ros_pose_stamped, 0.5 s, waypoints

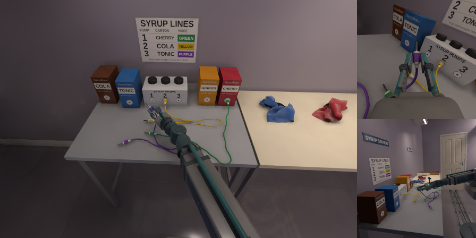R 685 333 949, 78 62 -7, 61 -72 33, 19. Base. Head 2 44. Camera 37 173 1523, 72 3 -70, 4 -100 0
pose: {position: {x: 0.6852, y: 0.3330, z: 0.9494}, orientation: {x: -0.639, y: -0.353, z: -0.674, w: 0.114}}
gripper: {position: 0.0193}
base: {forward: 0.0000, left: 0.0000, turn_left: 0.000}
head: {pan: 0.036, tilt: 0.773}

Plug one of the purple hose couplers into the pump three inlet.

pose: {position: {x: 0.7202, y: 0.2620, z: 0.9249}, orientation: {x: -0.760, y: -0.170, z: -0.627, w: 0.003}}
gripper: {position: 0.0004}
base: {forward: 0.0000, left: -0.0001, turn_left: 0.000}
head: {pan: 0.037, tilt: 0.773}
